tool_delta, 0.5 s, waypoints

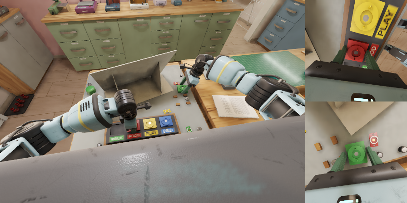R 196 557 516, -34 94 0, -2 0 100, 63. L -98 549 246, 1 100 1, 17 1 -98, 54. Base. Head -9 54. Camera 598, 0 81 59, 100 0 0

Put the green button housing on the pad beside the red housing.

R504499488501500499481 L499500490500500499515 B500500500
